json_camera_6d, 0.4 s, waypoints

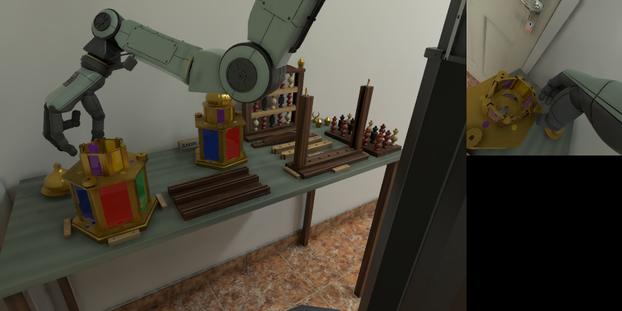R -342 -26 642, 2 90 44, -77 29 -56, 31, tips 19 31 148, 31 81 149, 8 81 150, -13 48 80. Base. Camera 423, -1 -90 -43
{"arm": {"position": [-0.342, -0.026, 0.642], "rotation": [0.634, 0.333, -0.698, -0.773, 0.292, -0.563], "gripper": 0.031, "thumb": [0.019, 0.031, 0.148], "index": [0.031, 0.081, 0.149], "middle": [0.008, 0.081, 0.150], "ring": [-0.013, 0.048, 0.080]}, "base": [0.000, 0.000, 0.000]}

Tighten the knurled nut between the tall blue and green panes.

{"arm": {"position": [-0.327, -0.055, 0.671], "rotation": [0.362, 0.400, -0.842, -0.932, 0.173, -0.318], "gripper": 0.031, "thumb": [0.019, 0.031, 0.149], "index": [0.031, 0.081, 0.149], "middle": [0.008, 0.081, 0.149], "ring": [-0.013, 0.048, 0.080]}, "base": [0.000, 0.000, 0.000]}
